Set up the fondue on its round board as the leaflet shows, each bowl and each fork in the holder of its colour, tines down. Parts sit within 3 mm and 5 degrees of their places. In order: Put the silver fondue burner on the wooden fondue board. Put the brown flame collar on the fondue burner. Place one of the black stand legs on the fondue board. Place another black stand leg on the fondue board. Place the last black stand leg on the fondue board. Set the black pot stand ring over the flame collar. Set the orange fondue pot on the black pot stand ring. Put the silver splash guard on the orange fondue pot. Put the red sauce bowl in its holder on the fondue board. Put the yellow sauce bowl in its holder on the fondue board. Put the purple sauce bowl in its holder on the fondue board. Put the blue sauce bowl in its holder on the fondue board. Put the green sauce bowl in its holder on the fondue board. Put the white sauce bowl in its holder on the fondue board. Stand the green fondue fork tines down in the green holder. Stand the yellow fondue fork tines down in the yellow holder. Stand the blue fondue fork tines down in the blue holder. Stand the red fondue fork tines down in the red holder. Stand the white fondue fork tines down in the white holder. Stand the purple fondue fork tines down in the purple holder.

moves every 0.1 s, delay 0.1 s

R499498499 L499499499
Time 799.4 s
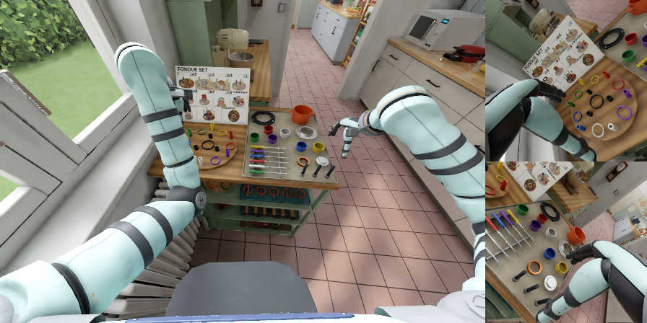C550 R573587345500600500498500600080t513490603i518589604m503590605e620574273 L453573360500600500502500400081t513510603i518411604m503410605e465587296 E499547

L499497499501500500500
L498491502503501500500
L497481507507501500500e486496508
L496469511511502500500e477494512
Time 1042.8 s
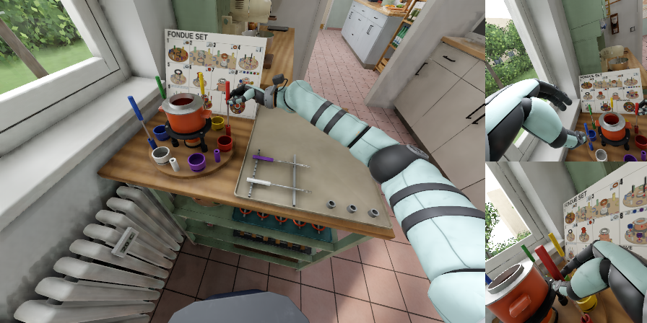C550 R490566371409526468467498594002t513529604i513549605m506538553e581563303 L435483294538584540543523412045t512490604i520433605m506432605e379505239 E494536

R500503499
hold
R501499498
hold
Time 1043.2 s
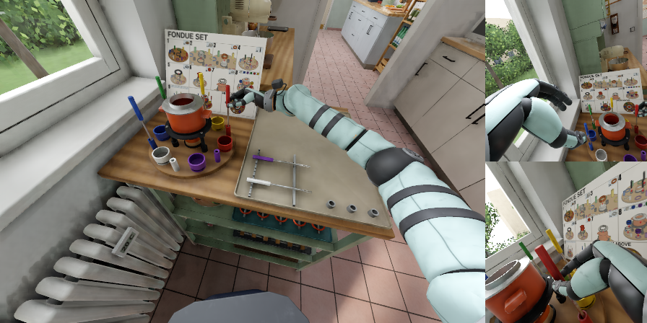C550 R490567371409526469467498594002t513529604i513549605m506538553e580564303 L435483294538583540543523412045t512490604i520433605m506432605e379505239 E494536

Rt501509497i502491497
Rt500503499i500497499
Rt500499500i500501500
Rt500499500
Rt500498500i500502500
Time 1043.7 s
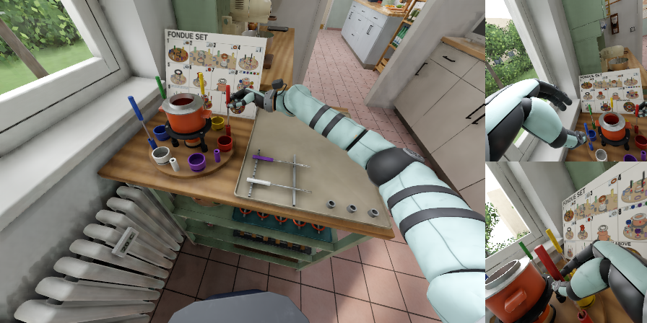C550 R490567371409526469467498594004t514527604i513551605m506538553e581564303 L435483294538584540543523412045t512490604i520433605m506432605e379505239 E494536

Rt500498500i500502500
R502497500499500500500t500494500i500506500m500500501
R512489503t499495500m500500502e499501500
R521480504501500499500t499498500i499503500m500499506e503498500
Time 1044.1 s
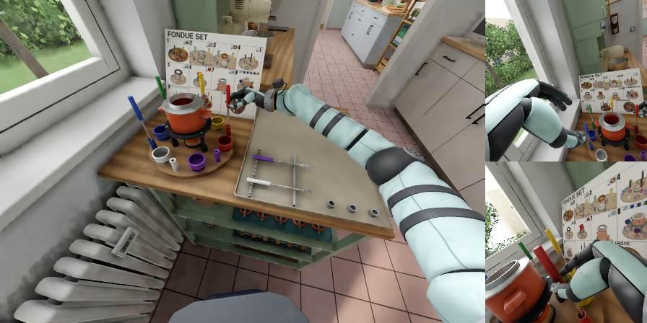C550 R492566372409526468467499594011t513523604i513555605m506538553e581564303 L435483294538583540543523412045t512490604i520433605m506432605e379505239 E494536

R518473497501501494500t499499500i499502500m500500505e512481500
R510468488501502489500m500500505e518464499
R506475481501504485500t500499500m500500502
R505487478501504483500m500500502
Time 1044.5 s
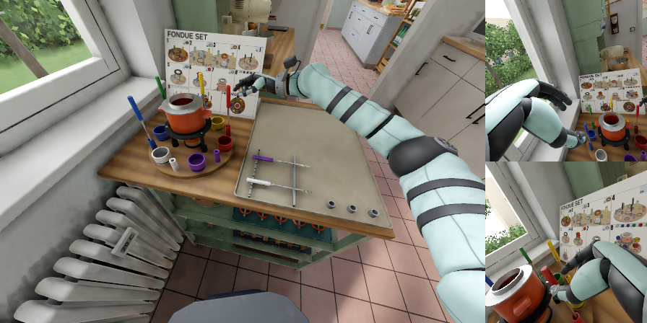C550 R497555368413540472471502596012t513522604i512557605m506537559e589550302 L435483294538583540543523412045t512490604i520433605m506432605e379505238 E494536

R505496478501504482500m500500502
R505500478501504481500
R505502478501504481500m500500502
R505504478501505481500
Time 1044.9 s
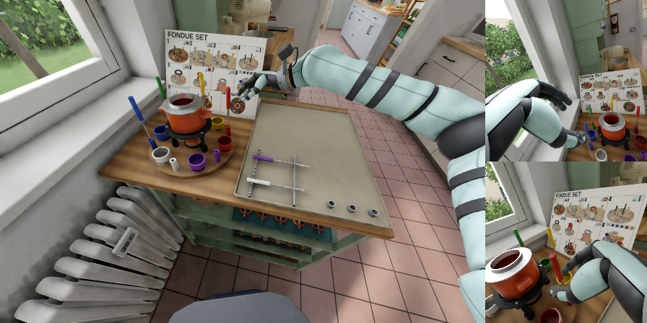C550 R500556359426563479479508597013t513522604i512557605m506537561e595534298 L435483294538584540543523412045t512490604i520433605m506432605e379505239 E494536

R505505478500505482500
R504506478500504482500
R504508478501504481500
R504509478501504481500
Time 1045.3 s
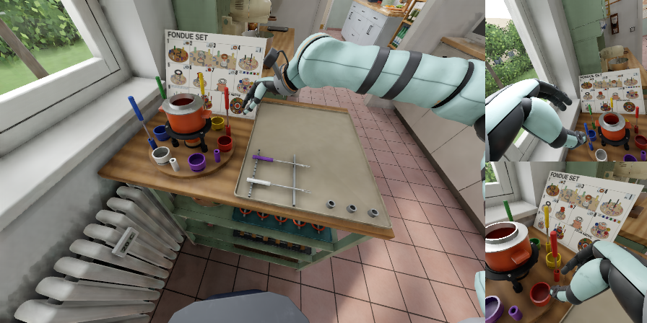C550 R502561350444582485489511599013t513522604i512557605m506537562e594524296 L435483294538584540543523412045t512490604i520433605m506432605e379505239 E494536

R504510478500504481500
R504511478500505481500
R504512478501505481500
R503513478501504481500
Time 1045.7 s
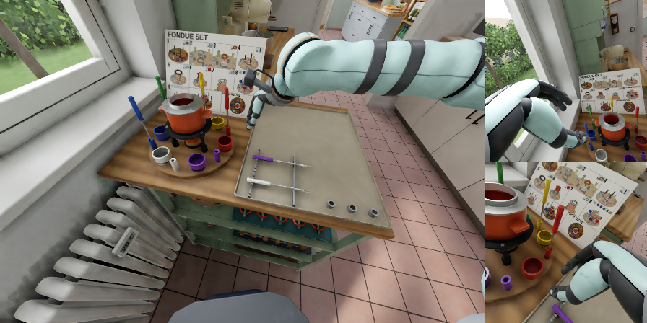C550 R505567341469594490500511599013t513522604i512557605m506537562e589516296 L435483294538584540543523412045t512490604i520433605m506432605e379505239 E494536

R503515478500504482500
R503516478500504482500
R503517478500504481500
R503518478500505481500
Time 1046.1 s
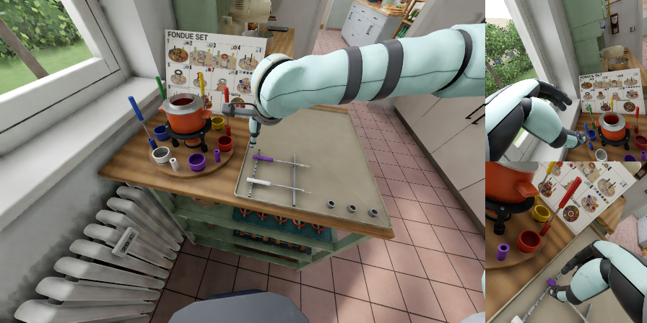C550 R507574332495600492509508599013t513522604i512557605m506537562e579510297 L435483294538584540543523412045t512490604i520433605m506432605e379505239 E494536

R504520478501505481500
R504523478501504481500
R503525479500504482500
R503526481500504484500
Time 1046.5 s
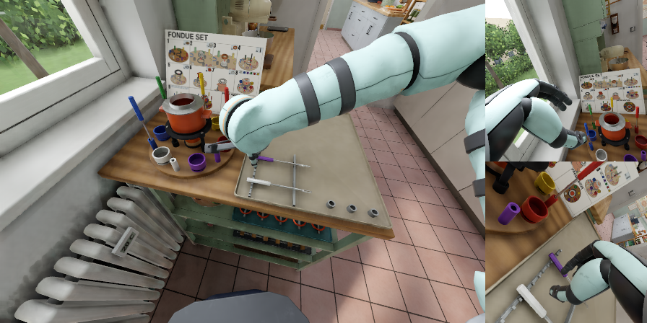C549 R510585323523597493518503598013t513522604i512557605m506537562e563506299 L435483294538584540543523412045t512490604i520433605m506432605e379505239 E494536

R503523486500503489500
R502518492500502494500
R502510496500501497500
hold
